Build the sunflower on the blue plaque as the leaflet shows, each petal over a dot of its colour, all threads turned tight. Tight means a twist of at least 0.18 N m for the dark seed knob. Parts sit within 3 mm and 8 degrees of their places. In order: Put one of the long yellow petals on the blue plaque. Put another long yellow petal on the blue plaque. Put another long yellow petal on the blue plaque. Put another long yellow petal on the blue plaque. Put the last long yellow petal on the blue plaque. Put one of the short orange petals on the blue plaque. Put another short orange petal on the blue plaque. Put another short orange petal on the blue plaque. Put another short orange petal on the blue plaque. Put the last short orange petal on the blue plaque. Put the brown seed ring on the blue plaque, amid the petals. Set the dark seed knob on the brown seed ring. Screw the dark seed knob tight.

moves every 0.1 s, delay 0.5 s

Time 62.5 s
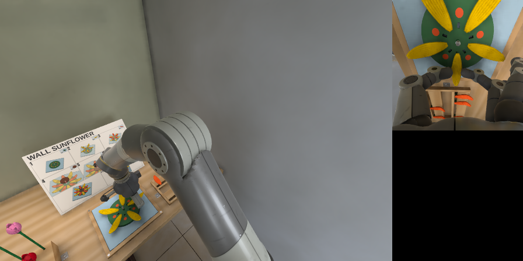C537 R430680354504600507430498571016t500477658i530618662m500517661r470618662e492552304

Rt500501500i500502499r500501499
Ri500501499m500499499r500501499
Rt500501500i500499501m500499500
Rt500499500m500501500r500499501
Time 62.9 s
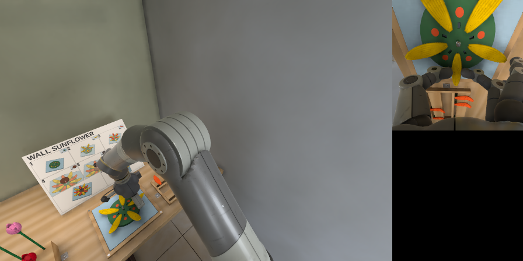C537 R430681354505600507430498571016t500477658i530617663m500517661r470618662e491552305

Rt500497500m500503500
Rt500496500m500504500
Rt500495500i500502498m500507500r500502498
Rt500498500i500505496r500504497
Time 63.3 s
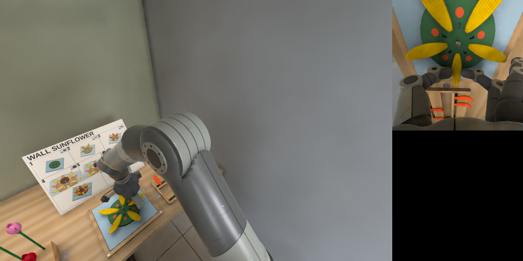C537 R430681354504600507430498571016t500477658i530618662m500517661r470619662e491552305

Ri500506495r500505496
Rr500504497
Ri500503498r500502498
hold
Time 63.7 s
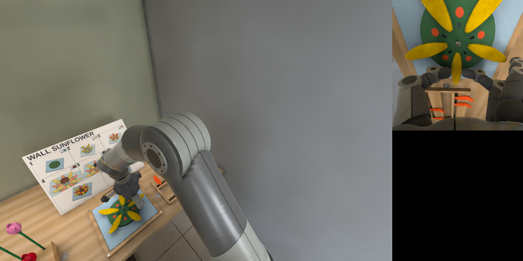C537 R430681354504600507430498571022t500474658i530617663m500520661r470618662e491552305

Rm500500499
R500498500
R500493500i500501499
R501487500500499500500
R502481502499497500500
